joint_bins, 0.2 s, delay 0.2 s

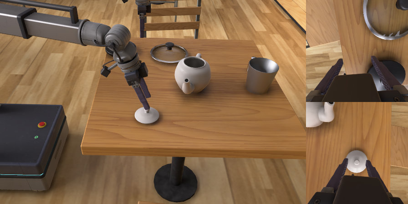R joints 17 163 163 5 -70 -16, 830 -383 76, 35 -1 -94, -3 -100 0, 50. L joints 0 162 180 0 -90 0, 793 169 61, 0 0 -100, 0 -100 0, 80. Torso joints 560. Camera 845 -1086 658, 1 77 -64, 100 1 2

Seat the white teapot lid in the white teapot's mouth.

128 128 128 128 128 128 159 128 128 128 128 128 128 255 127
